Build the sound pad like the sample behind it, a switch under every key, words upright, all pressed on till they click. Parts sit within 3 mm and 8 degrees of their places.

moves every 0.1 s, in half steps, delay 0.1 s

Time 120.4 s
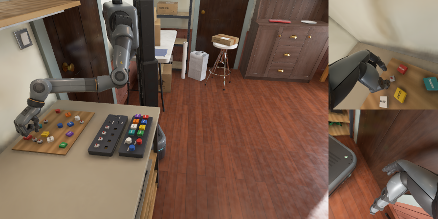C535 R400725671524597509410526464096t517487622i529606623m506607625r482607621e457599663 L347652416500600500556500583015t517475623i525432625m506456575r487460567e440612481

hold
hold
hold
L502512500
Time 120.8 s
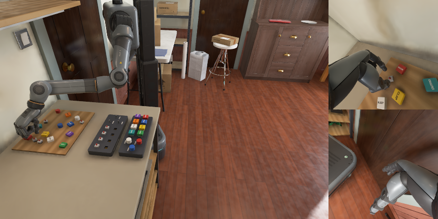C535 R400725671524597509410526464096t517487622i529606623m506607625r482607621e457599663 L347653417500600500556500583015t517475623i525432625m506456575r487460567e439613481

L502524500
L500532500
L500530500
L500522500
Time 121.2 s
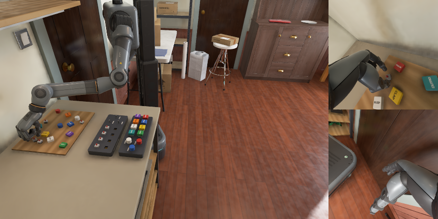C535 R400725671524597509410526464096t517487622i529606623m506607625r482607621e457599663 L347659416500600500556500583015t517475623i525432625m506456575r487460567e439614482

L500514500
L500506502
L500502502
hold
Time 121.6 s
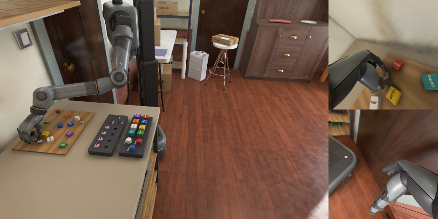C535 R400725671524597509410526464096t517487622i529606623m506607625r482607621e457599663 L348661417500600500556500583015t517475623i525432625m506456575r487460567e439614483

hold
Lt500494500i500505500
Lt500489500i499511500
Lt500496499i500503499
Lt499500500i500501500
Lt500499500i500503499
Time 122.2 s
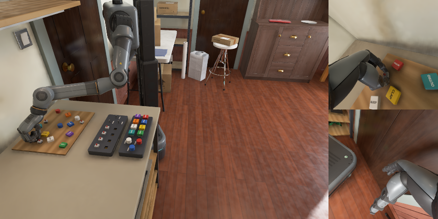C535 R400725671524597509410526464096t517487622i529606623m506607625r482607621e457599663 L347661417500600500556500583006t517469623i525438625m506456575r487460567e439614483

Lt500494499i499508498m500500499r500500499
Lt501490498i499512497m500500497r500500497
Lt501490497
L500492500m500500497r500500497
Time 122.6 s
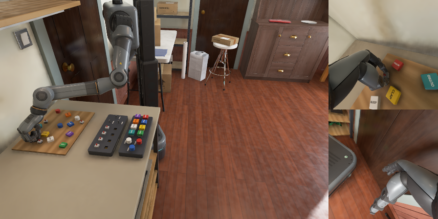C535 R400725671524597509410526464096t517487622i529606623m506607625r482607621e457599663 L347661417500600500556500583004t516469623i525441624m506456573r487460565e439614483

L500478500t502490497i499509497m500500497r500500497
L512458499500496500500m500500497r500500497
L534440496500492500500t503491498m500500497r500500497
L560434492500486500500
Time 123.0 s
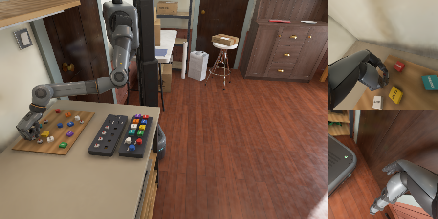C535 R400725671524597509410526464096t517487622i529606623m506607625r482607621e457599663 L349654417500600500554500584003t516468623i525441625m506456569r487460561e442613482

L582444489500480500500m500500497r500499497
L595458485500474500500
L603468484500472500500
L605478485500472500500i499510496m500500497r500499498e563500516
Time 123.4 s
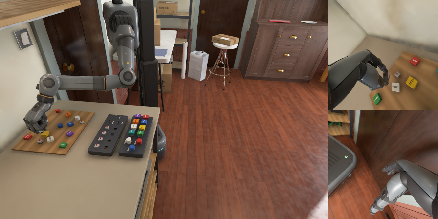C535 R400725671524597509410526464096t517487622i529606623m506607625r482607621e457599663 L367643414499600500540501592003t516468623i525441625m506456566r487459558e454614484

L608486487501472498500
L609490484501472498500
L607494485500472500500
L607498485500472500500
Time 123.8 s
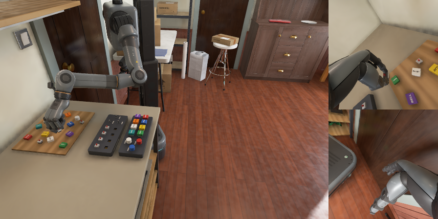C535 R400725671524597509410526464096t517487622i529606623m506607625r482607621e457599663 L391640411500600500520500598003t516468623i525441624m506456564r487458557e467614489

L607504485501472498500
L607508485500472498500e544498529
L605514485500472500500e542496531
L603520486500474500500e536498530
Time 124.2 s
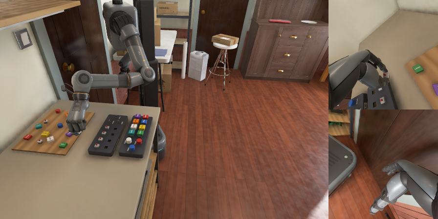C535 R400725671524597509410526464096t517487622i529606623m506607625r482607621e457599663 L414641407500600500499500600003t516468623i525441624m506456564r487458557e477614496

L597528485500474498500e528500530
L579534487500478498500
L556540493500486500500
L532540496500492500500
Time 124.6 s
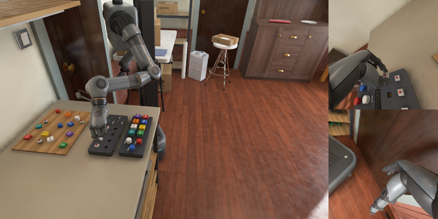C535 R400725671524597509410526464096t517487622i529606623m506607625r482607621e457599663 L434647405500600500481500598003t516468623i525441624m506456564r487458557e481615502

L514532499
L502520500
hold
L498502500
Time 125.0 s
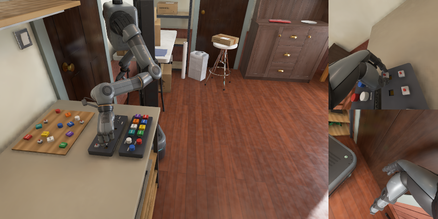C535 R400725671524597509410526464096t517487622i529606623m506607625r482607621e457599663 L436653404500600500479500598003t516468623i525441624m506456564r487458557e481615504

L500500500
hold
L500504500500498500500
L500510500
L500512500500498500500
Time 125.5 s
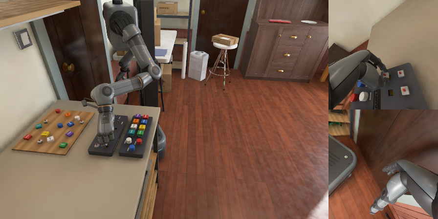C535 R400725671524597509410526464096t517487622i529606623m506607625r482607621e457599663 L436654404500600500479500598003t516468623i525441624m506456564r487458557e481616504

L500510498
L500506500
L500502500
hold
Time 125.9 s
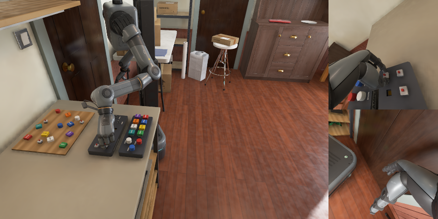C535 R400725671524597509410526464096t517487622i529606623m506607625r482607621e457599663 L436656404500600500478500598003t516468623i525441624m506456564r487458557e480616504

hold
Lt502495499i500505499m500499500
Lt500499500i500501500m500500501
Lt500501500i500499500m500501500
Lt500502500i500499500m500501500
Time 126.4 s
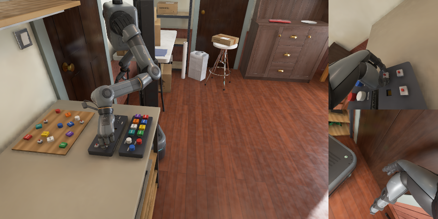C535 R400725671524597509410526464096t517487622i529606623m506607625r482607621e457599663 L436656404500600500478500598005t516469624i525440625m506456564r487458557e480616504

Lt500502500i500498500
Lt500503500i500497500
Lt500503500
Li500497500m500500504r500501503
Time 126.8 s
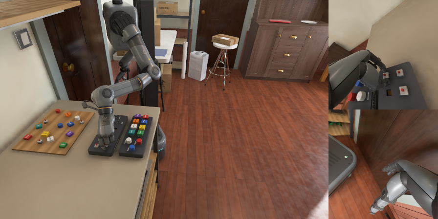C535 R400725671524597509410526464096t517487622i529606623m506607625r482607621e457599663 L436656404500600500478500598009t516472624i525437625m506457564r487458557e480616504

Lt501501500i500497500m500500506r500501505
Lm500501507r500501505
L500494500498500499500m500500506r500501506
L499480502493498498500m500499505r500501505
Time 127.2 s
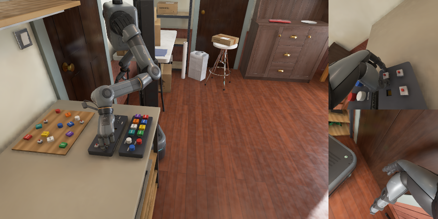C535 R400725671524597509410526464096t517487622i529606623m506607625r482607621e457599663 L436655404500600499478501598011t517473623i525434625m506457571r487459562e480616504

L499474502491498498500m500499504r500500504
L500476502
L502482501r500500501
Lr500500501
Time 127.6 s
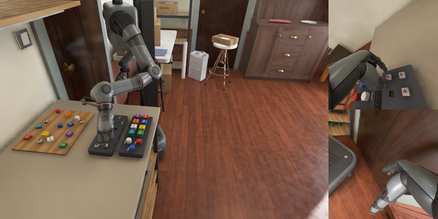C535 R400725671524597509410526464096t517487622i529606623m506607625r482607621e457599663 L436650404501600495477505597012t517473624i525434625m506456575r487460566e481616505

hold
hold
Lt500495500i499505500
hold
hold
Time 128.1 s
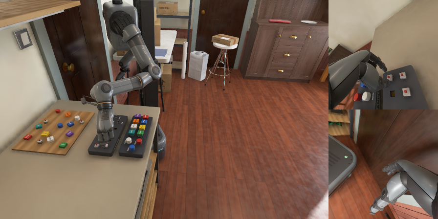C535 R400725671524597509410526464096t517487622i529606623m506607625r482607621e457599663 L436650404501600496477505597009t517471624i525436625m506456575r487460567e481616505

Lt500496500i499505500
Lt500496500i499505500
Lt500496500
Lt500499499i500502499
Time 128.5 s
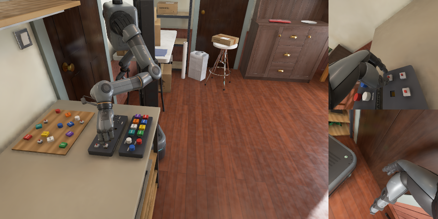C535 R400725671524597509410526464096t517487622i529606623m506607625r482607621e457599663 L436650404501600496477505597001t517466624i524442625m506456575r487460567e481616505

Lt501496499i500505498m500500498r500500498
L500504500t500499500i500501500m500499500r500501500
L500510498500496500500t500497500i500503500m500500499r500500499
L500516498i500502500m500500498r500500498
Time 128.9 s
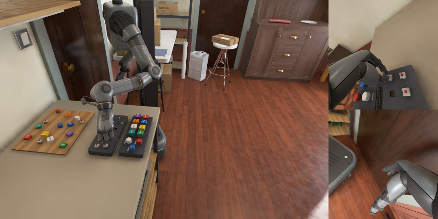C535 R400725671524597509410526464096t517487622i529606623m506607625r482607621e457599663 L436651404501600496476505597000t517464623i524445624m506456574r487460566e481616505

L500518500m500500497r500500497
L502520501t500501501i500497501m500500501r500500501
L502522501m500500503e505500503
L502526501i500497501
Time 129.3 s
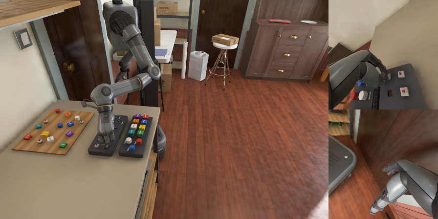C535 R400725671524597509410526464096t517487622i529606623m506607625r482607621e457599663 L437654404501600495475505597000t517463624i524445625m506456574r487460565e481616505

L502534501
L500538502i500498500
L503542503504500499500t500502500i500498500
L505546503i500498500
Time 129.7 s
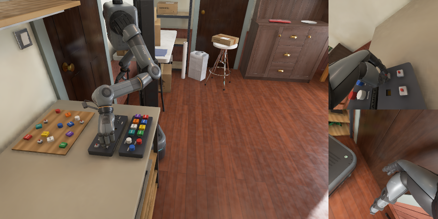C535 R400725672524597509410526464096t517487622i529606623m506607625r482607621e457599663 L436656405501600493476507597000t517462623i524443625m506456575r487460566e480617506

L504548501
L504536499
L504516499t501499500i500502499m500500498r500500499
L501502498t501498500i500503499m500500497r500500497
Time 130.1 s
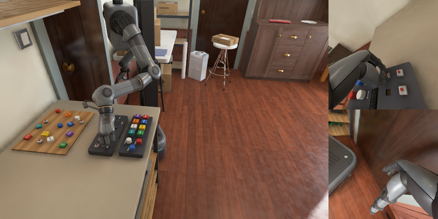C535 R400725672524597509410526464096t517487622i529606623m506607625r482607621e457599663 L436656405501600494476506597000t517462623i524443624m506456575r487460566e481617506

L501490496
L500486498m500500497r500500497
L500488500m500500497r500499498
Lm500500497r500499498
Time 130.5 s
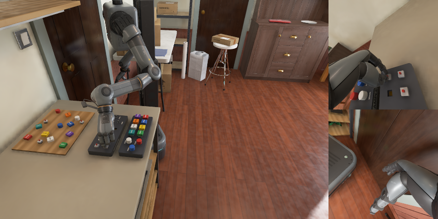C535 R400725671524597509410526464096t517487622i529606623m506607625r482607621e458599663 L437654404501600496476504597000t517461623i524446623m506456571r487460563e481617505

hold
hold
L500486500t500501500i500499500
L497472503t500507501i501494501m500500502r500501502
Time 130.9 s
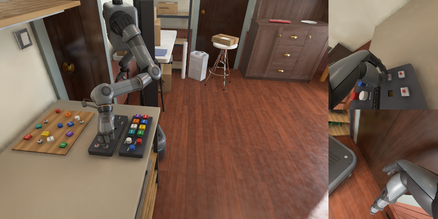C535 R400725671524597509410526464096t517487622i529606623m506607625r482607621e458599663 L437653404501600496476504597000t517460623i524446623m506456569r487459561e481616505

L482458519500502500500t499513501i501489502m500500505r500501504
L464454537500504500500t499513501i501488502m500500506r500501505e504496501
L447462556502506500500m500500504e501500506
L436472569502508501500i500496500e494508510
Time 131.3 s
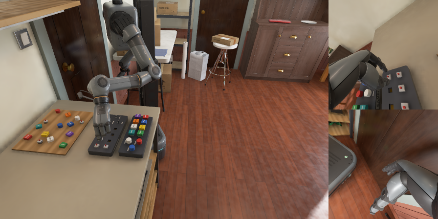C535 R400725671524597509410526464096t517487622i529606623m506607625r482607621e457599663 L430644411501600496478504598012t516473624i525434625m506456575r487460566e481616505

L429484574502510501500e489514513
L429492574504510499500e486514511
L429500574504510499500e482512510
L429504572502508501500e480514511
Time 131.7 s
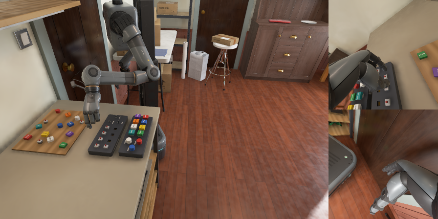C535 R400725671524597509410526464096t517487622i529606623m506607625r482607621e458599663 L414641428501600497485503599014t516474624i525432625m506456575r487460567e478619508

L429510572502508501500e478514509
L431516572504508501500e475514508
L436524567504508501500
L442530559502508501500
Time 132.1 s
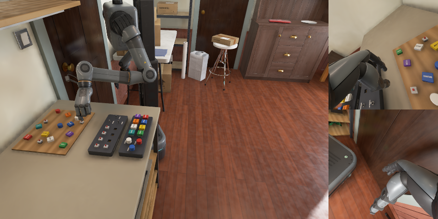C535 R400725671524597509410526464096t517487622i529606623m506607625r482607621e457599663 L399644443500600499491501600014t516474624i525432625m506456575r487460567e473622510

L455536546502506500500
L469536532502504500500
L484530518
L494522508
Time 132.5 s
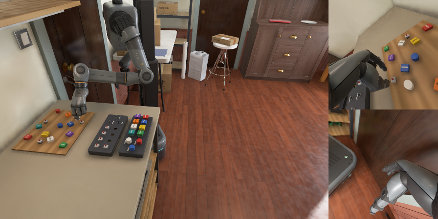C535 R400725671524597509410526464096t517487622i529606623m506607625r482607621e457599663 L392652451500600500494500600014t516474624i525432625m506456575r487460567e471624513

L500512500
hold
L500500500
hold
L500502500
L500512498
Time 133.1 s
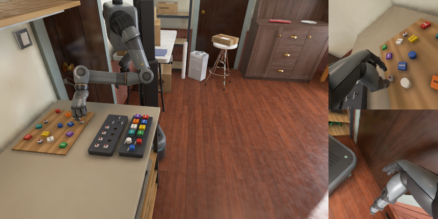C535 R400725671524597509410526464096t517487622i529606623m506607625r482607621e457599663 L392653451500600500494500600014t516474624i525432625m506456575r487460567e471624513

L500522498
L500528500
L502528500e508498500
L500522500
